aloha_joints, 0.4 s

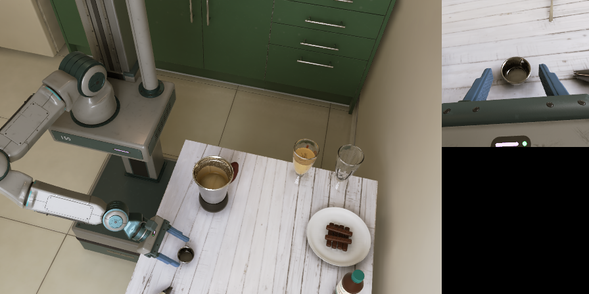R joints 20 90 63 117 36 -16 46, 416 405 39, 3 82 -57, 100 -4 -1, 72. Torso joints 545. Camera 862 646 1259, -57 -15 -81, -26 97 0
[0.345, 1.579, 1.101, 2.042, 0.637, -0.272, 0.810, 0.66, 0.545]

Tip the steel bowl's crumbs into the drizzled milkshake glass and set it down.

[0.439, 1.398, 1.133, 2.168, 0.720, -0.219, 0.846, 0.83, 0.545]
